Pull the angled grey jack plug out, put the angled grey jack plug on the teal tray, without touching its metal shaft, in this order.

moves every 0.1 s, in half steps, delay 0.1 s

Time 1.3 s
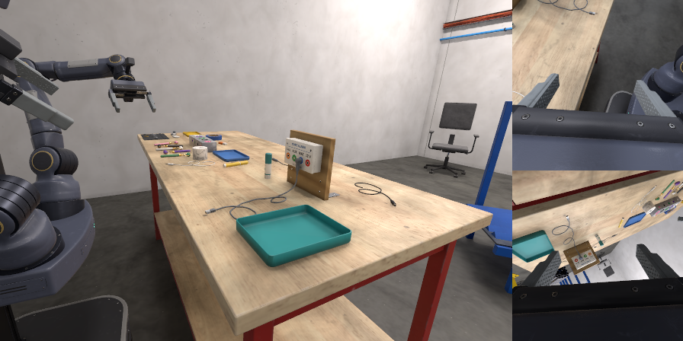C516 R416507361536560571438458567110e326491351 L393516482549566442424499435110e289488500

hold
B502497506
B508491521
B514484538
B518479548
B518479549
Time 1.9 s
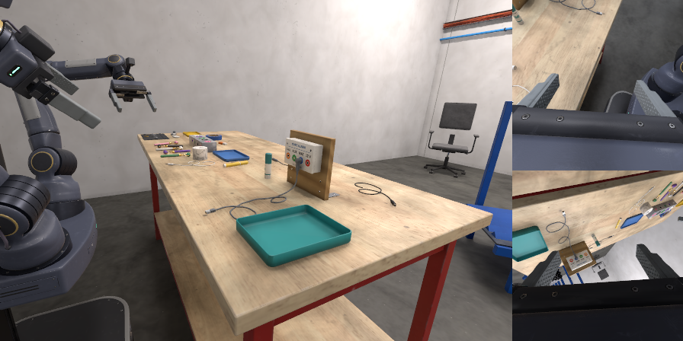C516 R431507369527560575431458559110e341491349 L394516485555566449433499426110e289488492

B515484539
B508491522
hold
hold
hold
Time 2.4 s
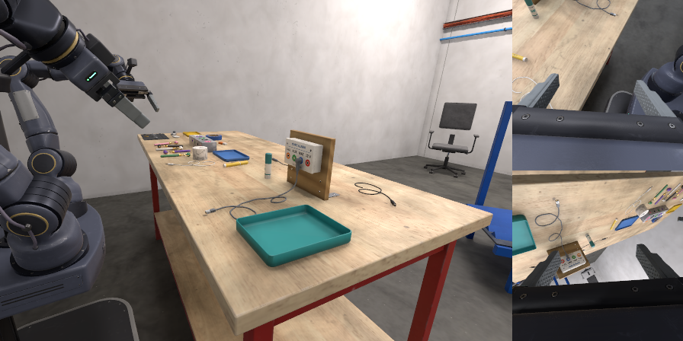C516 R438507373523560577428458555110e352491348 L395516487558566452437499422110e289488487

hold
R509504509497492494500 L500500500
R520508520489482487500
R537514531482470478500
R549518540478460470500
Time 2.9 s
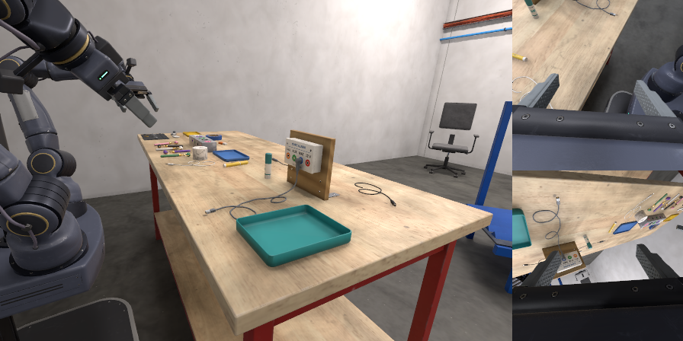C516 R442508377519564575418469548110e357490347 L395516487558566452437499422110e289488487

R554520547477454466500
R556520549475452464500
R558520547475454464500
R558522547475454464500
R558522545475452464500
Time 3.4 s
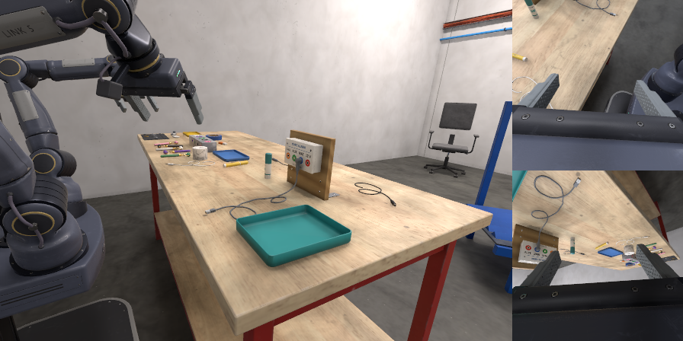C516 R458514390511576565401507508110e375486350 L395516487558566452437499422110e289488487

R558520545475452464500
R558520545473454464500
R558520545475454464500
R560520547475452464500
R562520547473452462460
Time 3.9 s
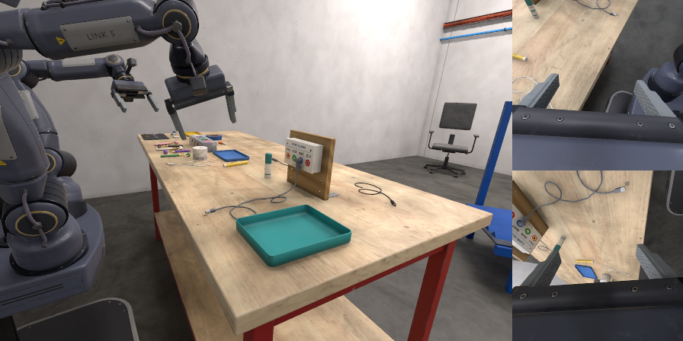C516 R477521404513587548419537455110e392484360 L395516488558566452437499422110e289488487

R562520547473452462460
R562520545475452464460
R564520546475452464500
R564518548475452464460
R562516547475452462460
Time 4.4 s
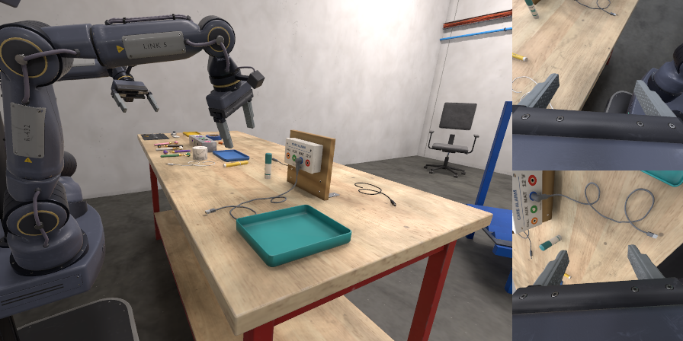C516 R493526415523591536458542419072e406486371 L395516488558566452437499422110e289488487

R562516545475454462461
R562516547473452462500
R562516547473452464500
R562514547475454464500
R564514548475454464500
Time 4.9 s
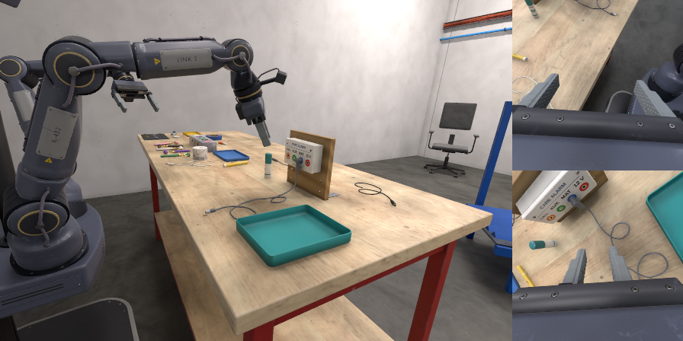C516 R510531429540588528511525404033e416489381 L395516488558566452437499422110e289488487

R560514545477454464500
R553512541479458468500
R539508531484470477500
R526504520489482483500
R511500507495490492500
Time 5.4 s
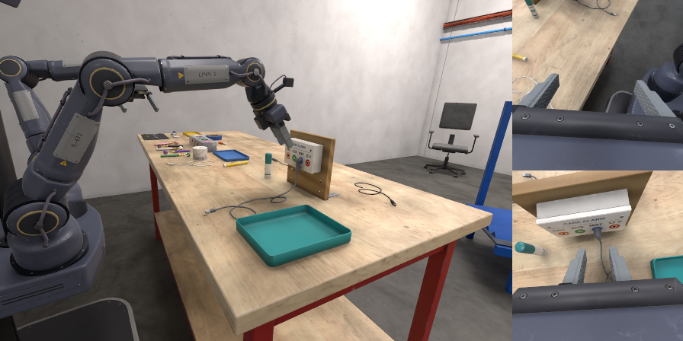C516 R523534439552581528546501411033e423494388 L395516488558566452437499422110e289488487

hold
hold
R498498500
R500502500
R504514502
R508526505
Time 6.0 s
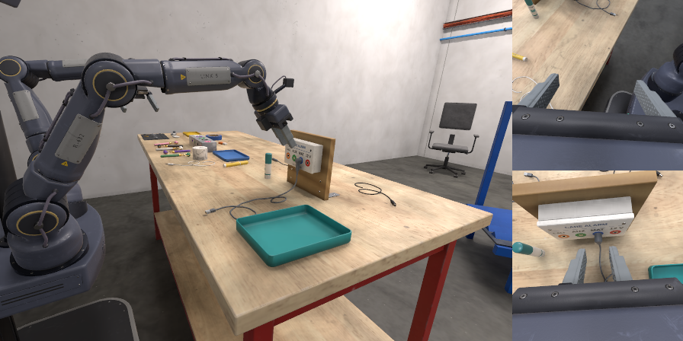C516 R524535439552581528548500412033e424494388 L395516488558566452437499422110e289488487

R513540507502502498500
R519548510
R521546510
R519536510
R517524509
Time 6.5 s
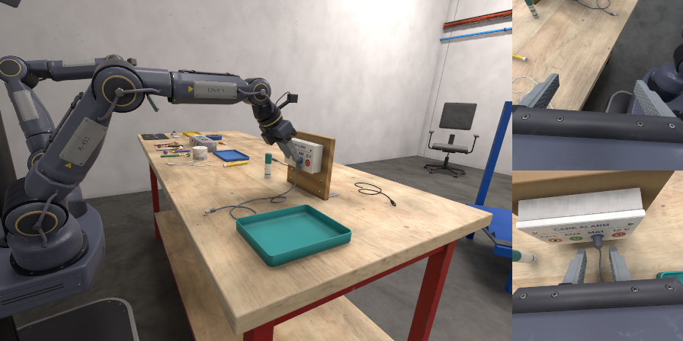C516 R530547442553580528547500412033e428498391 L395516488558566452437499422110e289488487

R513516507
hold
R500500500
R498498500500500500467
hold
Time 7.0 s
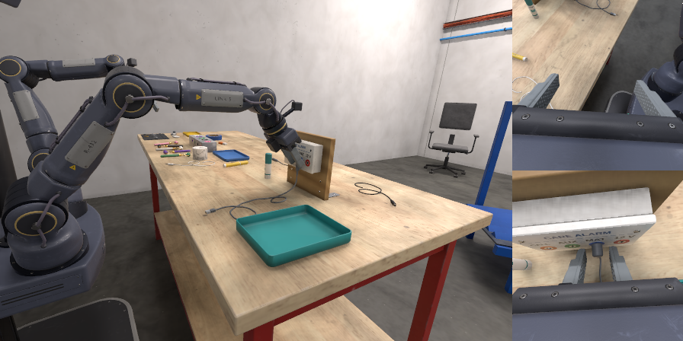C516 R532550443553580528547500412033e430500392 L395516488558566452437499422110e289488487

hold
hold
hold
hold
hold
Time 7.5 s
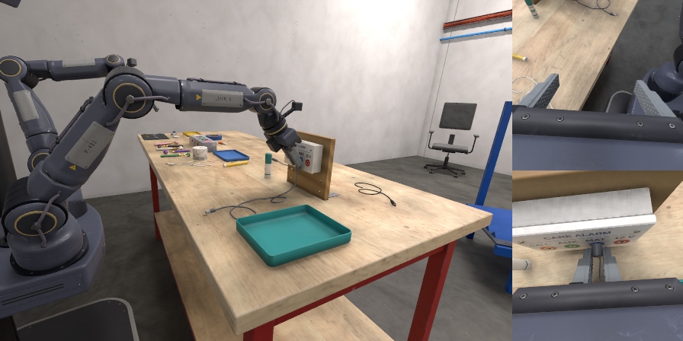C516 R532550443553580528547500412014e430500392 L395516488558566452437498422110e289488487

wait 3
R496496500
hold
hold
R488496497
R482496494
R473496490
R465496485
R458496480
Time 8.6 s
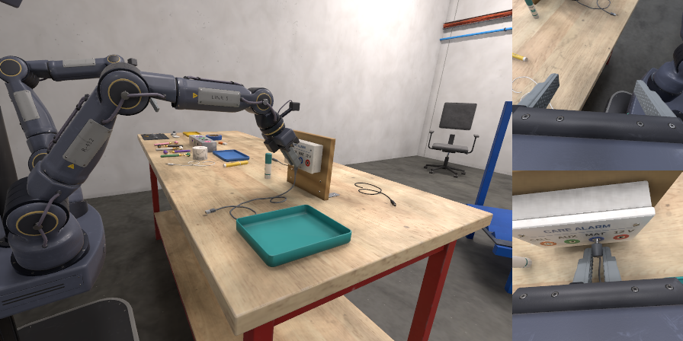C516 R529550441553580528547500412014e427497390 L395516488558566452437498422110e288488487

R456496480
R467496483
R477500486
R487500493
R494498498
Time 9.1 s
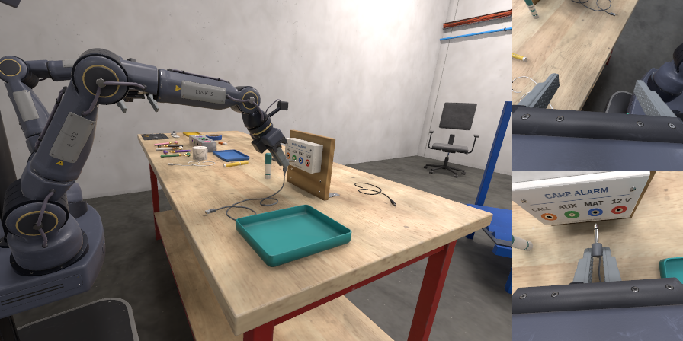C516 R521550437553580528547500412014e421492385 L395516488558566452437498422110e289488487

hold
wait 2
R499490486506508504500
R499482470511518509500
R498476454515528511500
R497472444519536516500
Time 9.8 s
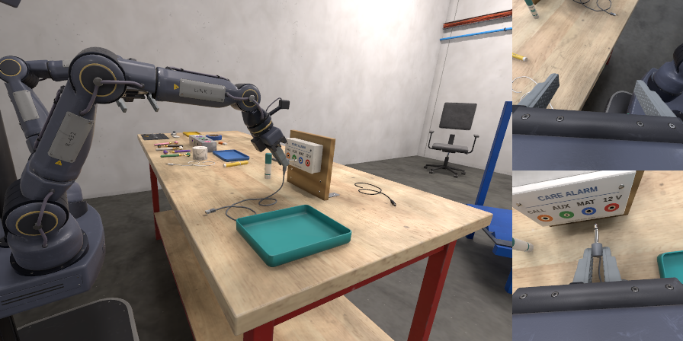C516 R521547433552581528538507408014e420491383 L395516488558566452437499422110e289488487

R497474440519536518500
R499476438520538520500
R499484440521538518500
R499488440521538518500
R497492442521538518500
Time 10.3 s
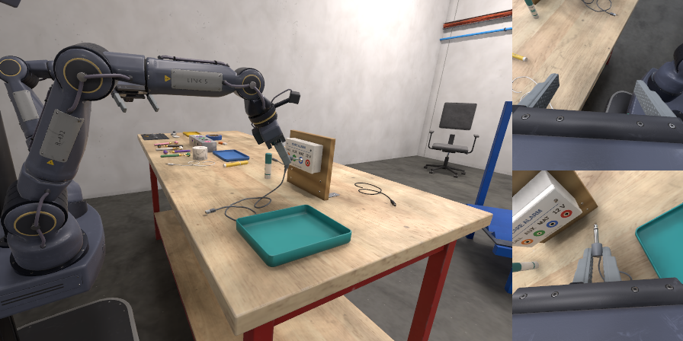C516 R521542417547584526502529404014e418491378 L395516488558566452437498422110e289488487

R497500442521538518500
R497506442521538518500
R499510442521536518500
R499516442521538518500
R497522444521538518500
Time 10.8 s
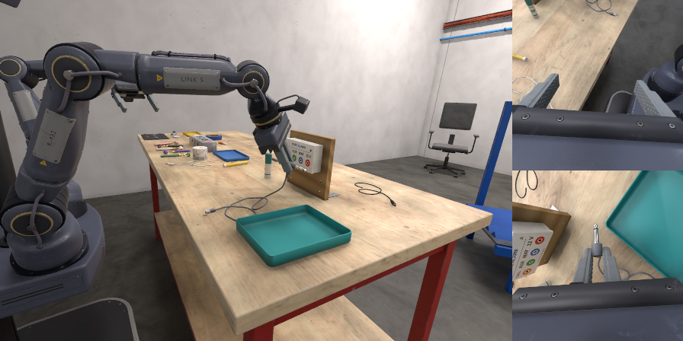C516 R521543401542587527463544418014e418491375 L395516488558566452437499422110e289488487

R497530444521538518500
R499534444521536518500
R499538446519536518500
R498538448519534516500
R498534458515528513500
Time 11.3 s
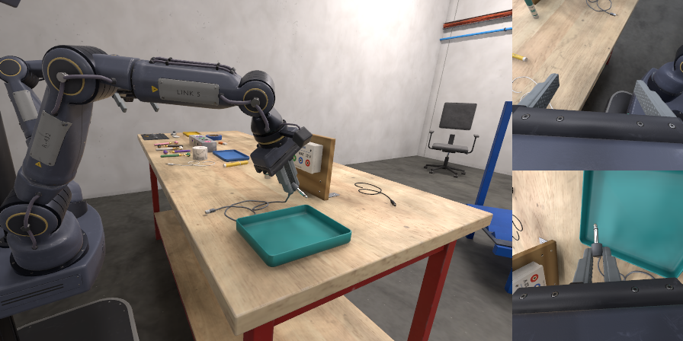C516 R521554385537588530428547449014e421494371 L395516488558566452437499422110e289488487

R498522472509520509500
R497510486506510504500
hold
R498498500500500500500
hold
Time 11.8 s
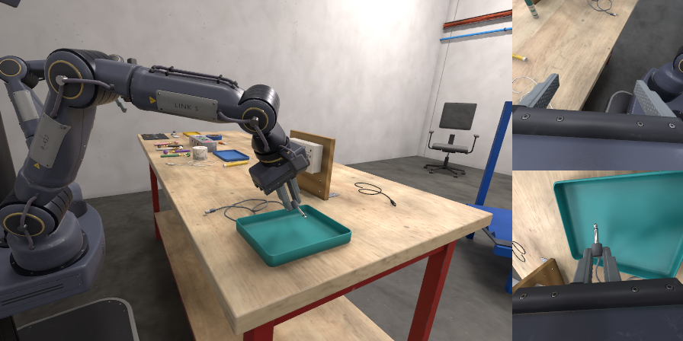C516 R521557381535588531422546458014e422495370 L395516488558566452437499422110e289488487

R498500500
R498512496
R499528490
R497536488
R497536488
R497528490
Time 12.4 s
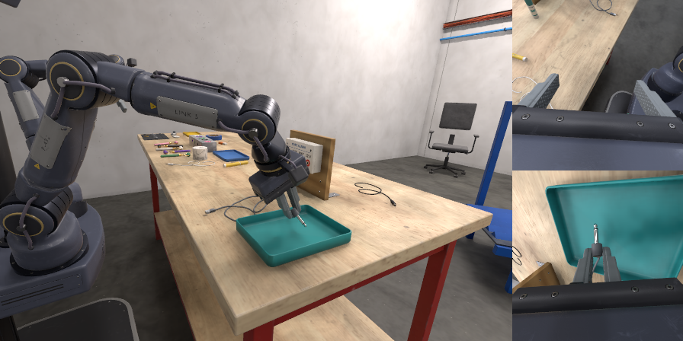C516 R520563379536588531422546458014e424496369 L395516487558566452437499422110e289488487

R499520492
R498512496
hold
hold
hold
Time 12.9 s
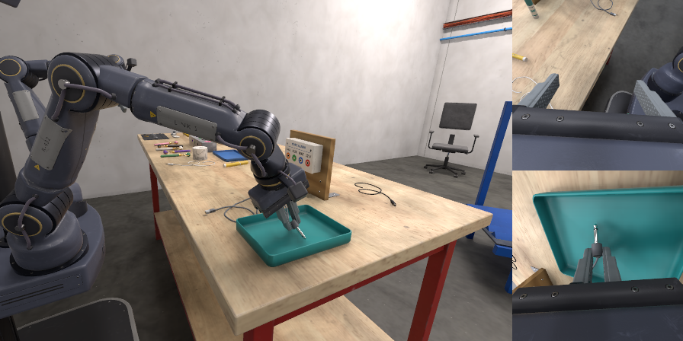C516 R521567378536588531422546458014e424496369 L395516488558566452437499422110e289488487

hold
R498498500500500500534
hold
hold
hold
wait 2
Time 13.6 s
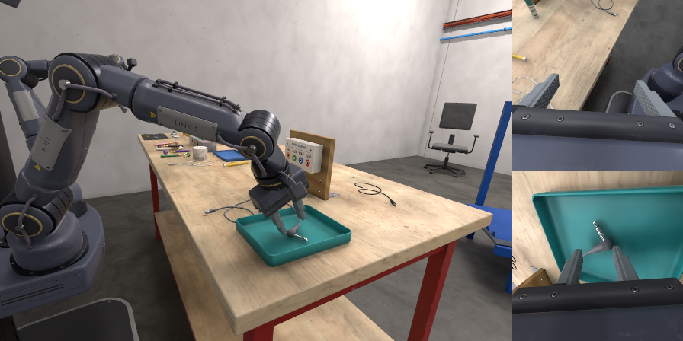C516 R521567378535588531422546458048e424496369 L395516488558566452437499422110e289488487

R496496498
R489492491
R479480484
R476460480
R476440480500500500540
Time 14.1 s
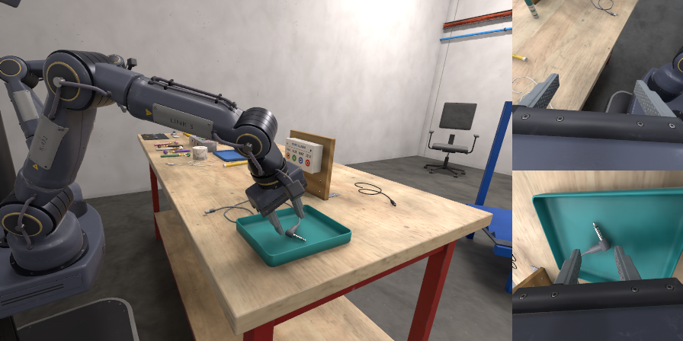C516 R518564375536588531422546458048e421494368 L395516487558566452437499422110e289488487

R474426480500500500540
R474422480500500500540
R476428480500500500540
R481440482500500500540
R485458489500500500527
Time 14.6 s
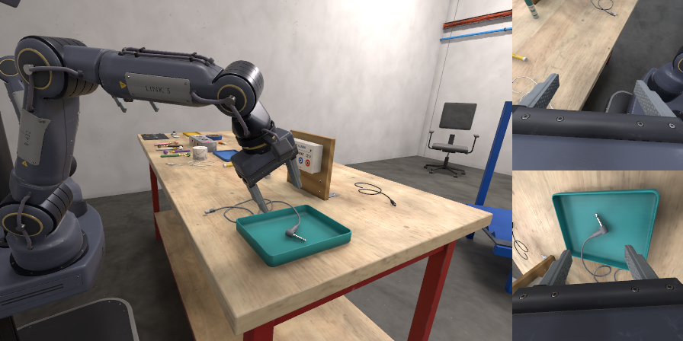C516 R512546370536588531422547459091e413490366 L395516488558566452437499422110e289488487

R491474493
R494486496
hold
hold
hold
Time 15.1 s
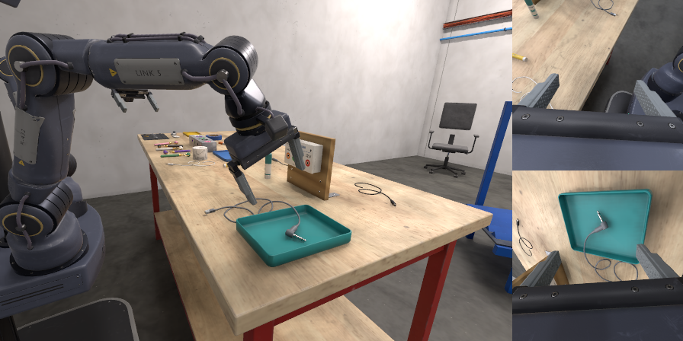C516 R510541368536588531422547459110e412490365 L395516488558566452437499422110e289488487

hold
hold
hold
hold
hold
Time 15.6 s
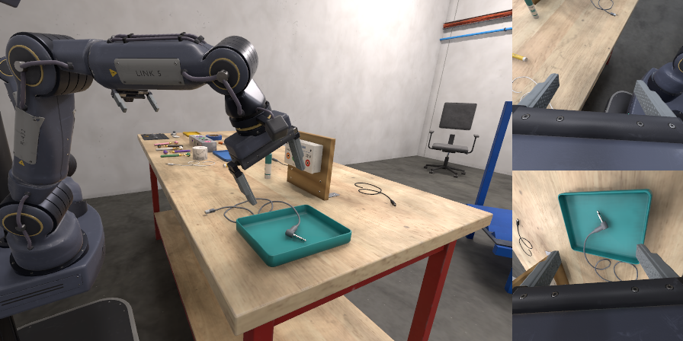C516 R510541368536588531422546459110e412490365 L395516488558566452437499422110e289488487

hold
hold
hold
hold
hold
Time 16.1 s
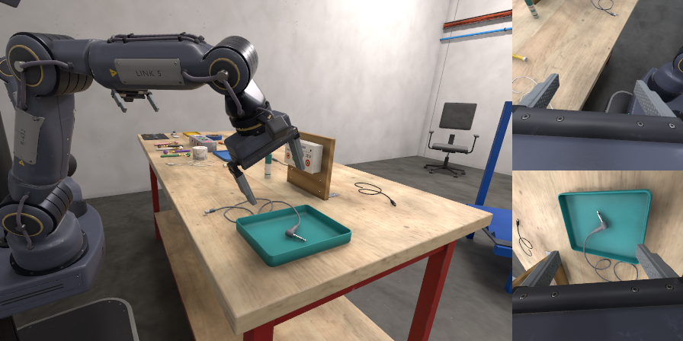C516 R510541368536588531422546459110e412490365 L395516488558566452437499422110e289488487

done
